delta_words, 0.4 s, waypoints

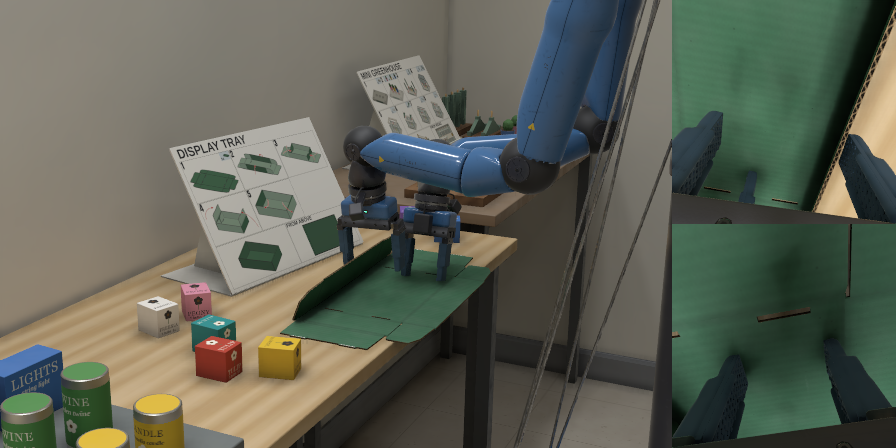R 170 636 1879, -11 97 -22, 90 0 -44, 62. L 69 589 1813, 9 99 9, -90 4 44, 94. Base. Camera 653, 0 27 96, 100 0 0

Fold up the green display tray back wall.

R down 13 cw 1 L right 16 down 17 near 8 tipright 1 B501500500
